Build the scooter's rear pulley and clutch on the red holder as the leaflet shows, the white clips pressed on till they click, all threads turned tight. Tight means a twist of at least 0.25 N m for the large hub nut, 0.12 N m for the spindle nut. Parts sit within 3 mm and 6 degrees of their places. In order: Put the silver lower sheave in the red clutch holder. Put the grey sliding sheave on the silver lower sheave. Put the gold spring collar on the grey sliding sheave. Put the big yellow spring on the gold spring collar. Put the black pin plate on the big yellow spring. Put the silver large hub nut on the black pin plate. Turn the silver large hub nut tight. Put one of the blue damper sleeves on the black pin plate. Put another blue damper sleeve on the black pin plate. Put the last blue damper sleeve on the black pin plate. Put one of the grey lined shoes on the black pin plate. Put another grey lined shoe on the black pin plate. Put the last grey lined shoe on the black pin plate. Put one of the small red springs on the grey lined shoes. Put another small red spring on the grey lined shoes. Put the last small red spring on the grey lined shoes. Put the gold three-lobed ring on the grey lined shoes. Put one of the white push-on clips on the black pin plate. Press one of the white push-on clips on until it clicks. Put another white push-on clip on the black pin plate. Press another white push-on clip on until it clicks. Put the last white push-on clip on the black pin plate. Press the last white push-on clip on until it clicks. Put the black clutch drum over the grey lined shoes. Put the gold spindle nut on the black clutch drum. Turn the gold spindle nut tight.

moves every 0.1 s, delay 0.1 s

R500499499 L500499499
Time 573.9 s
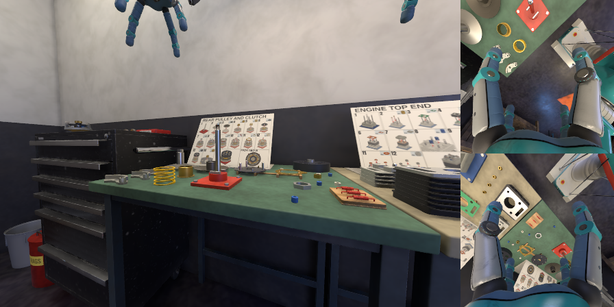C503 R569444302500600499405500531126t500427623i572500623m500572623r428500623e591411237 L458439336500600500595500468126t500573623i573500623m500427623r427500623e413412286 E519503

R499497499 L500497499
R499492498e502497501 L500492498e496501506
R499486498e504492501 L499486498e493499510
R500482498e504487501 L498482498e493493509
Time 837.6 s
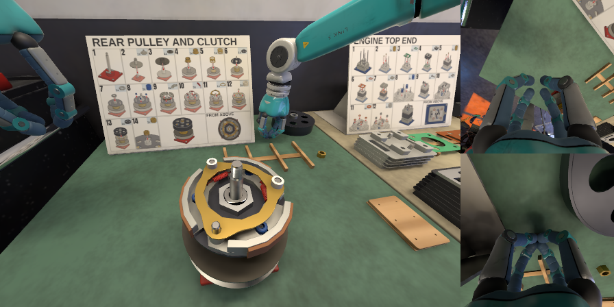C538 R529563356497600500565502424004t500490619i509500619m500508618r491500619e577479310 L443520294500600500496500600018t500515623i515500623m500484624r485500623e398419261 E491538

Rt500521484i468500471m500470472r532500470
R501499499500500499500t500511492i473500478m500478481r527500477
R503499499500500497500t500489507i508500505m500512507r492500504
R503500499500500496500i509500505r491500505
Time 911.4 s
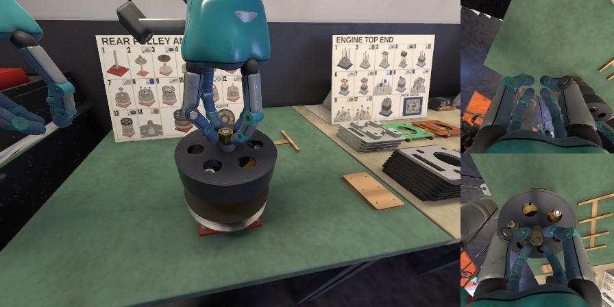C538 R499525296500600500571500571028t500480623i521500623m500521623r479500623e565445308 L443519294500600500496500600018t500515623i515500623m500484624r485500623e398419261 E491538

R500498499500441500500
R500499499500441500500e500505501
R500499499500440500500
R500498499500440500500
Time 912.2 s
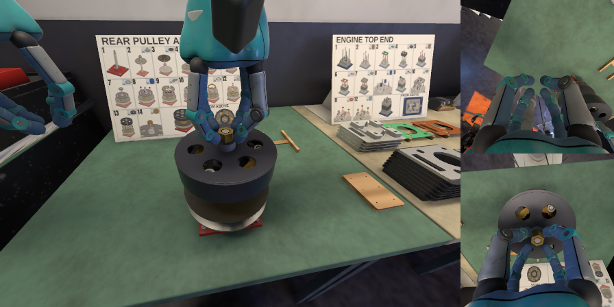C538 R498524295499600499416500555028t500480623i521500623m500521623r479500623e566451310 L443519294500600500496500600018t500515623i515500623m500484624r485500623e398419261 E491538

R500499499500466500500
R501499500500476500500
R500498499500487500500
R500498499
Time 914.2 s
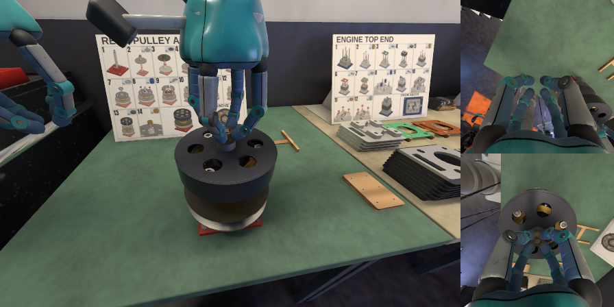C538 R499525295500600500547500588014t500486623i514500622m500514623r486500622e565447309 L443519294500600500496500600018t500515623i515500623m500484624r485500623e398419261 E491538

R501498500500559500500
R501498500500560500500
R501498500500560500500e497491497
R501498500500559499500
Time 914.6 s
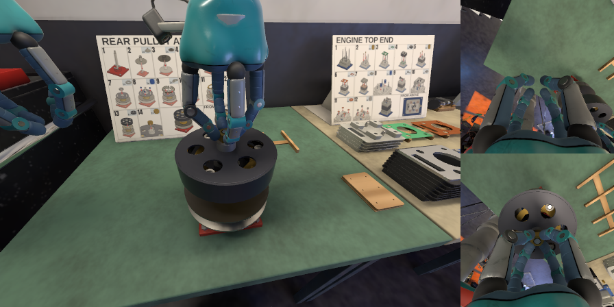C538 R498525295500600500598500519014t500486623i514500622m500514623r486500623e564444308 L443520294500600500496500600018t500515623i515500623m500484624r485500623e398419261 E491538

R501498500500559499500
R501498500500560500500e495490496
R501498500500560500500
R501498499500560500500
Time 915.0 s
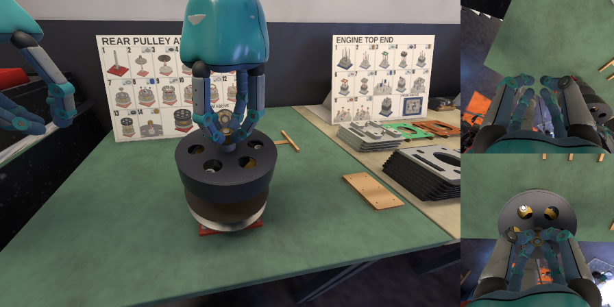C538 R498525295500600500577500436014t500486623i514500622m500514623r486500623e562440306 L443520294500600500496500600018t500515623i515500623m500484624r485500623e398419261 E491538

R501498499500559500500e494489495
R501498500500559500500
R501498500500560499500
R500498500499558500500
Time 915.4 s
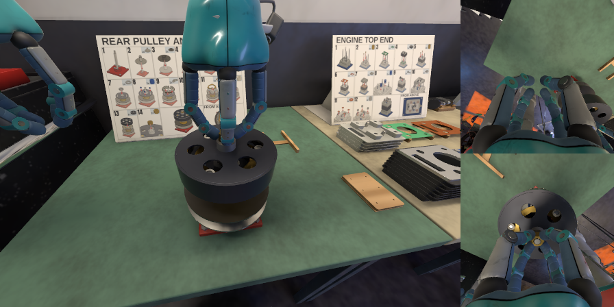C538 R498525295500600500498500400014t500486623i514500622m500514623r486500623e560435304 L443520294500600500496500600018t500515623i515500623m500484624r485500623e398419261 E491538

R500498500500552500500e493488493
R501498500500543500500
R500498500500533500500
R500498500500524500500
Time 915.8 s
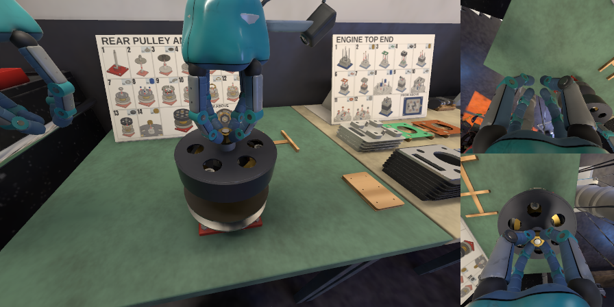C538 R499525295500600500429500430014t500486623i514500622m500514623r486500623e558430302 L443519294500600500496500600018t500515623i515500623m500484624r485500623e398419261 E491538

R500498500500513500500
R500498500500504500500
hold
R500498500500500500500
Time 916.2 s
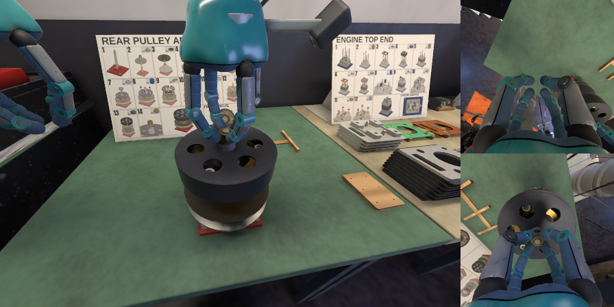C538 R498525295500600500415500448014t500486623i514500622m500514623r486500623e557429301 L443519294500600500496500600018t500515623i515500623m500484624r485500623e398419261 E491538

Rt500511495i487500493m500484492r514500492
R500498500500497500500t500504499i495500498m500494498r505500498
R500498500500492500500t500499500i501500500m500501500r499500500
R501498500500479500500t500498500i502500500m500502500r498500500
R501499499500465500500t500497499i503500499m500503499r497500499
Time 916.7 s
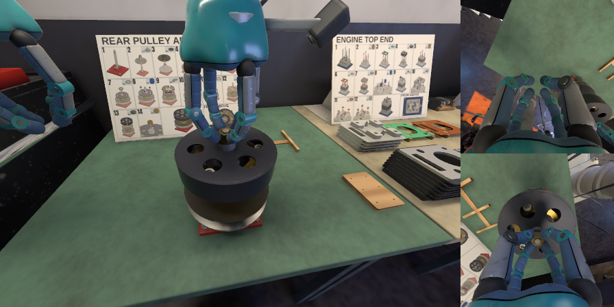C538 R498525295500600499418500443016t500486624i515500623m500516624r486500623e557429301 L443519294500600500496500600018t500515623i515500623m500484624r485500623e398419261 E491538

R500499499501453500500t500496499i503500499m500504499r496500499
R500499499501446500500t500495500i504500500m500504499r495500500
R500499498500442500500i502500501m500503500e505509505
R500499498500441500500i501500501
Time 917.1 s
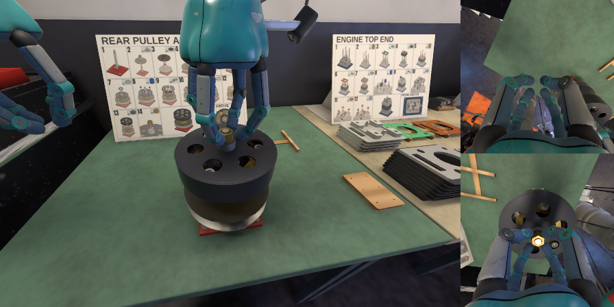C538 R498525295500600500469500405024t500481623i519500622m500519623r482500622e559434304 L443519294500600500496500600018t500515623i515500623m500484624r485500623e398419261 E491538

R500499499500440500500
R501499499500441500500
R500499499500441500500
R500499499500441500500i501500500
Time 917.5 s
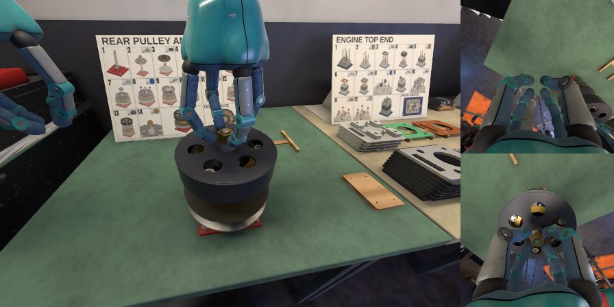C538 R499525295500600500555500416028t500479623i520500623m500521623r479500623e562438306 L443519294500600500496500600018t500515623i515500623m500484624r485500623e398419261 E491538

R500499499500441501500e504508503
R500498499500440501500
R500498499501441500500
R500499499501441500500
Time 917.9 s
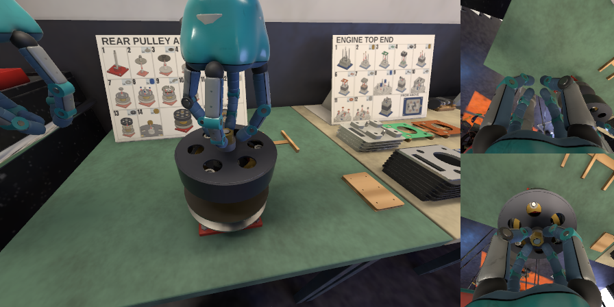C538 R498525295500600500599500490028t500479623i521500623m500521623r479500623e563442307 L443519294500600500496500600018t500515623i515500623m500484624r485500623e398419261 E491538

R500499499500441500500e503506502
R501499499500440500500
R501499499500441500500
R500499499500441501500
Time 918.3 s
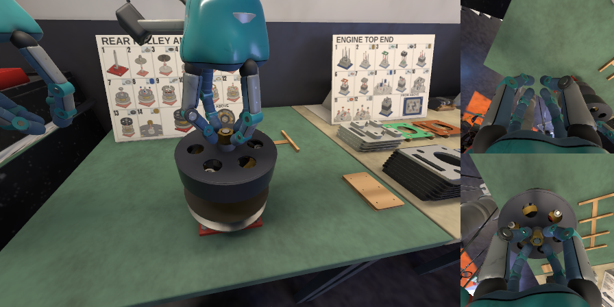C538 R499525295500600500571500571028t500479623i521500623m500521623r479500623e564445308 L443519294500600500496500600018t500515623i515500623m500484624r485500623e398419261 E491538

R500498500500441501500e502504501
R500499499500440500500
R500498499501441500500
R500499499501440500500
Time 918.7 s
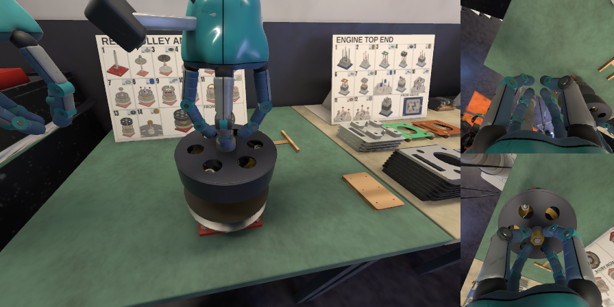C538 R499525295500600500490500599028t500479623i521500623m500521623r479500623e566448309 L443519294500600500496500600018t500515623i515500623m500484624r485500623e398419261 E491538

R500499499500441500500
R500499499500442500500e501504501
R500499499500448500500
R500499499500456500500
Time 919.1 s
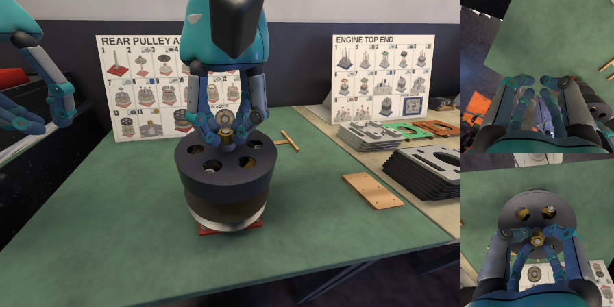C538 R498525295500600500416500555028t500479623i521500623m500521623r479500623e566451310 L443519294500600500496500600018t500515623i515500623m500484624r485500623e398419261 E491538

R500499499500466500500
R500498500500476500500
R500498499500487500500
hold
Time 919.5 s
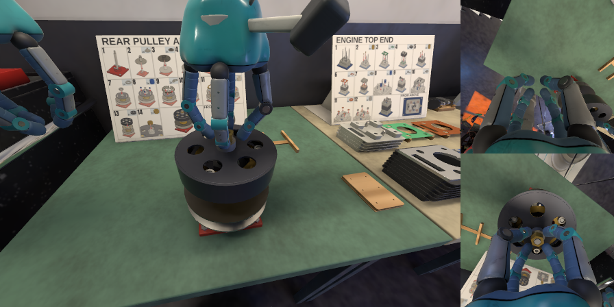C538 R499525295500600499400500505028t500479623i521500623m500521623r479500623e566453310 L443520294500600500496500600018t500515623i515500623m500484624r485500623e398419261 E491538

hold
hold
R500499500500503500500t500505500i495500500m500495500r504500500
R500499500500508500500
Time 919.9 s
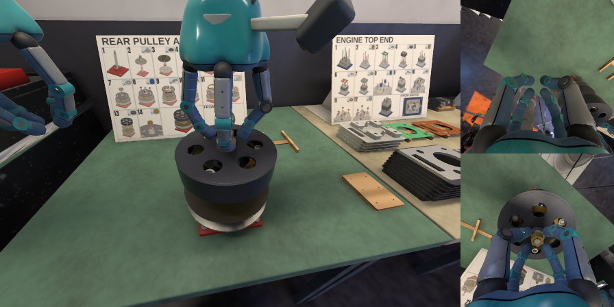C538 R499525295500600499400500502028t500479623i521500623m500521623r479500623e566453310 L443520294500600500496500600018t500515623i515500623m500484624r485500623e398419261 E491538

R500499499500521500500t500505500i495500500m500495500r504500500
R500499499501535500500t500505500i495500500m500495500r504500500e499494499
R500498499501547500500t500505500i494500500m500495500r504500500
R501498499500555500500t500501500i499500500m500497500r505500500
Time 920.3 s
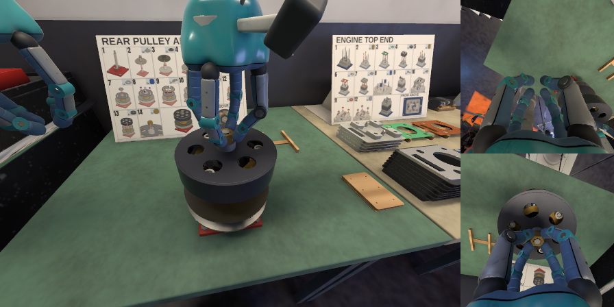C538 R498525295500600500408500540017t500485624i516500624m500516624r484500623e566452310 L443520294500600500496500600018t500515623i515500623m500484624r485500623e398419261 E491538

R501499499499558500500t500500499i500500499m500499499r503500500
R500499499500559500500t500510495i486500493m500486493r511500494e499494499
R500499499500560500500t500519489i474500484m500474484r522500486
R500499499500560500500t500524485i467500477m500467476r529500479e498492498
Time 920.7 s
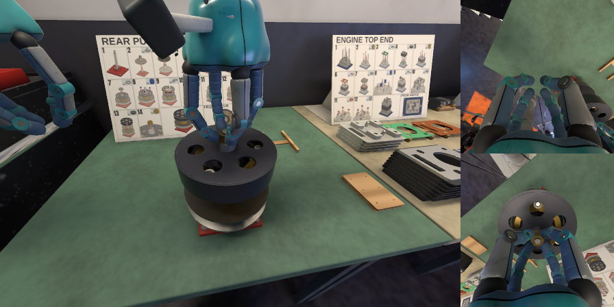C538 R499525295500600500471500596016t500486623i515500623m500515624r486500623e566450309 L443520294500600500496500600018t500515623i515500623m500484624r485500623e398419261 E491538

R500498500500560500500i469500478
R500498500500559500500m500469477
R500498500500559500500r527500480
R500498500500560500500e497492498
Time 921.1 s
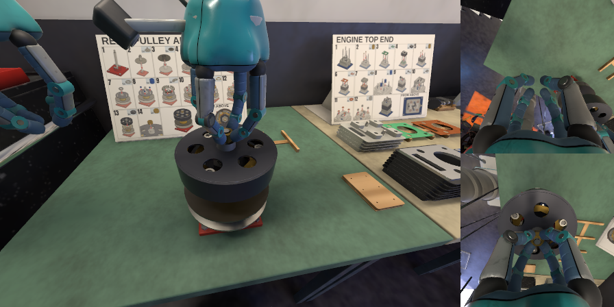C538 R498525295500600500556500583014t500487623i514500623m500514623r487500622e565447309 L443519294500600500496500600018t500515623i515500623m500484624r485500623e398419261 E491538

R500498500500560500500
R501498500500559500500
R501498500500559500500e497491497
R501498500500556500500
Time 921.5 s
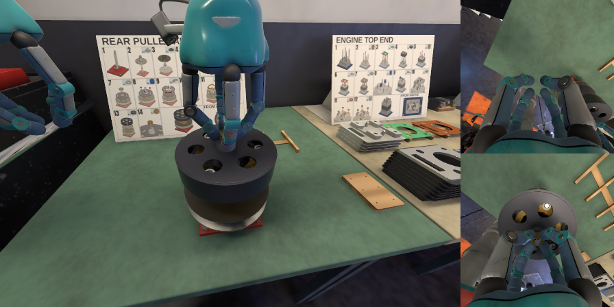C538 R498525295500600500600500509014t500486623i514500623m500514623r487500622e564444308 L443519294500600500496500600018t500515623i515500623m500484624r485500623e398419261 E491538

R501498500500544500500
R501498500500529500500
R501498500500522499500
R501498500500521499500
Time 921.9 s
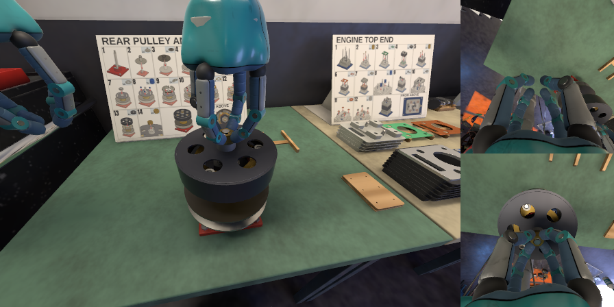C538 R498525295500600500587500452014t500487623i513500623m500514623r487500622e563441307 L443519294500600500496500600018t500515623i515500623m500484624r485500623e398419261 E491538

R501498500500521500500
R501498500500520500500
R501498500500520500500
R501498500500521500500e498494498
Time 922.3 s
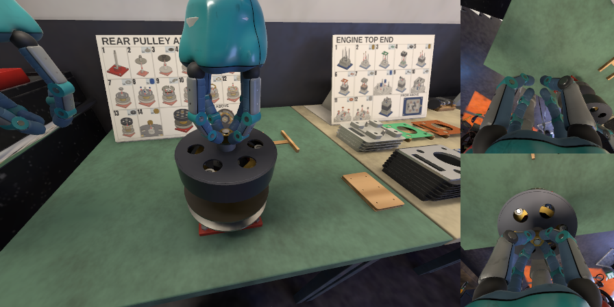C538 R498525295500600500569500427014t500487623i513500623m500514623r487500622e562440307 L443519294500600500496500600018t500515623i515500623m500484624r485500623e398419261 E491538

R501498500500521500500
R501498500500520500500
R501498500500515500500
R500499499500498500500
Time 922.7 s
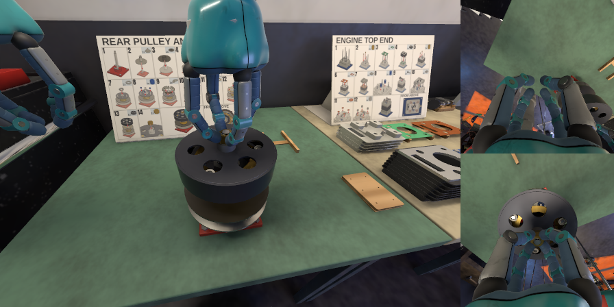C538 R498526295500600500544500410014t500486623i513500623m500514623r487500622e561439306 L443520294500600500496500600018t500515623i515500623m500484624r485500623e398419261 E491538

Ri471500479
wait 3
Rt500518489i475500484m501474483r523500485
Rt500507496i490500495m500489494r510500495
Rt500499500i501500500m500501500r499500500
Rt500498500i502500500m500502500r498500500
Rt500497500i503500500m500503500r497500500
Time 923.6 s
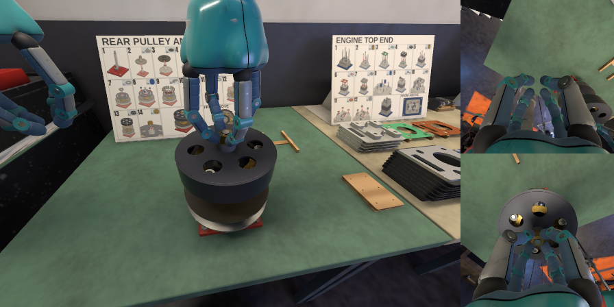C538 R498525295500600500548500412017t500485623i515500623m500515624r485500623e561439306 L443520294500600500496500600018t500515623i515500623m500484624r485500623e398419261 E491538

Rt500496500i503500500m500503500r497500500
Rt500495500i505500500m500505500r495500500
Ri504500500
Rt500498500m500502500
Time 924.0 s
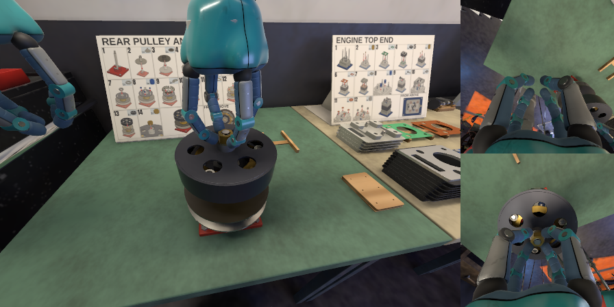C538 R498526295500600500548500412025t500480623i519500623m500519624r481500623e561439306 L443520294500600500496500600018t500515623i515500623m500484624r485500623e398419261 E491538

Ri501500500
R501498499
R501494499
R500489500
R500484500
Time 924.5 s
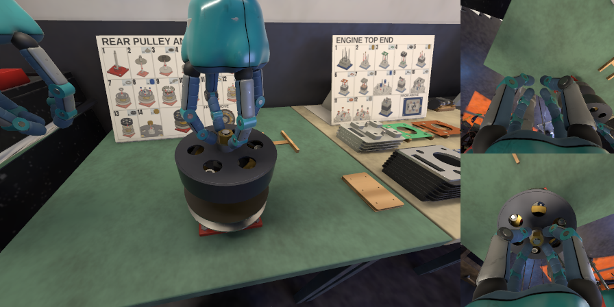C538 R499525295500600500548500412028t500479623i521500623m500521624r479500623e562438306 L443520294500600500496500600018t500515623i515500623m500484624r485500623e398419261 E491538

R503481500
R512482502
R523485505
R534493509
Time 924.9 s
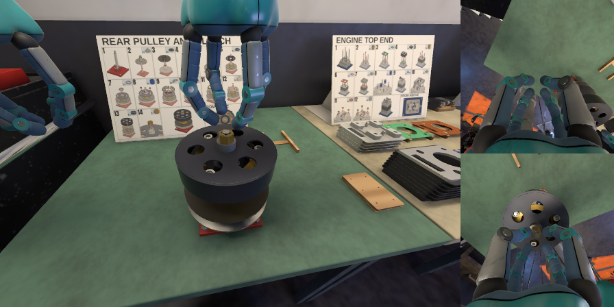C538 R501518296500600500548500413028t500479623i521500623m500521624r479500623e566435305 L443520294500600500496500600018t500515623i515500623m500484624r485500623e398419261 E491538

R543499512
R547502513
R547503514e545501490
R547504513e543500487
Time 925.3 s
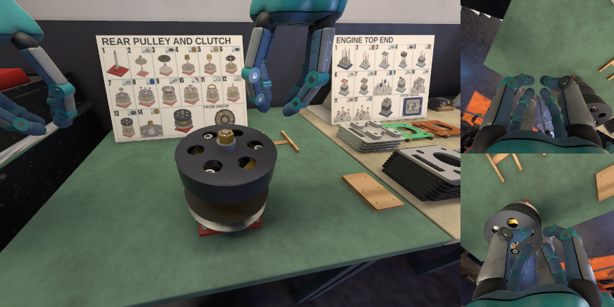C538 R518517301500600500548500412028t500479623i521500623m500521624r479500623e584434303 L443520294500600500496500600018t500515623i515500623m500484624r485500623e398419261 E491538

R546504513
R541503511
R535503510
R527502507
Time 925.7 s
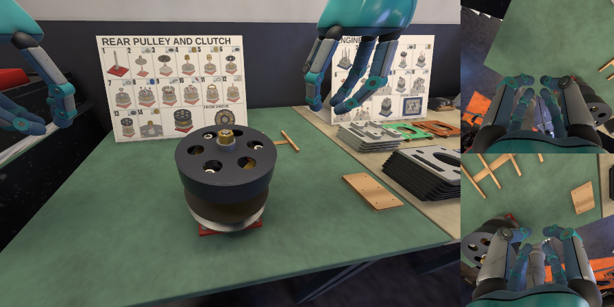C538 R537519307500600500548500412028t500479623i521500623m500521624r479500623e602435297 L443520294500600500496500600018t500515623i515500623m500484624r485500623e398419261 E491538

R519500505
R511499502
hold
hold
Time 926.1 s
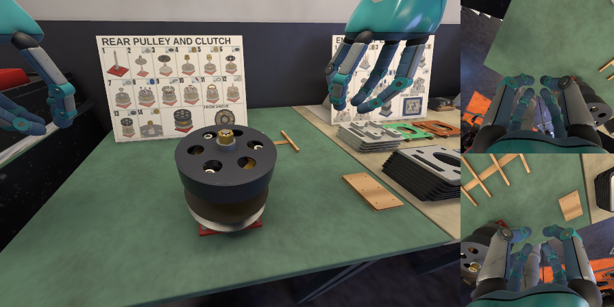C538 R546520310500600500548500413028t500479623i521500623m500521624r479500623e610437293 L443520294500600500496500600018t500515623i515500623m500484624r485500623e398419261 E491538

hold
hold
R500499500
hold
hold
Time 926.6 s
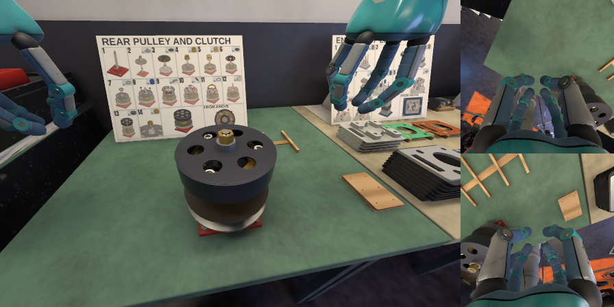C538 R546520310500600500548500412028t500479623i521500623m500521624r479500623e610437293 L443520294500600500496500600018t500515623i515500623m500484624r485500623e398419261 E491538

hold
hold
hold
hold
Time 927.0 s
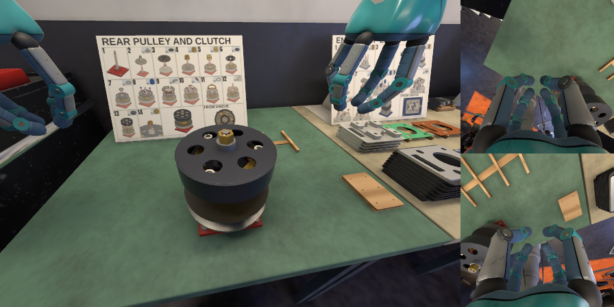C538 R546520310500600500548500412028t500479623i521500623m500521624r479500623e610437293 L443520294500600500496500600018t500515623i515500623m500484624r485500623e398419261 E491538

hold
hold
hold
hold
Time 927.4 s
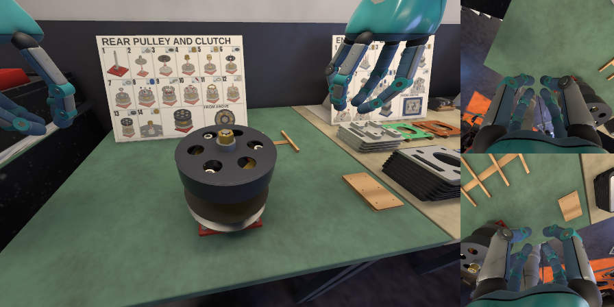C538 R546520310500600500548500412028t500479623i521500623m500521624r479500623e610437293 L443520294500600500496500600018t500515623i515500623m500484624r485500623e398419261 E491538

done
